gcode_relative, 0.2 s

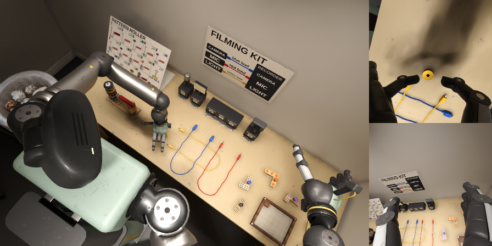R 399 -537 600, 92 9 -39, 2 -98 -20, 126, tips 0 -75 145, 23 74 147, 0 74 147, -23 74 147. L 406 29 47, -1 0 -100, 92 38 -1, 39, tips 0 29 129, 23 -102 129, 0 -28 131, -23 -103 129. Base. Camera 64 -264 1217, 36 17 -92, 52 -86 4

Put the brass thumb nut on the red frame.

T2 G91 G1 X-2.1 Y-13.2 Z-12.9 A-0.1 B0.0 C2.7 S39.4
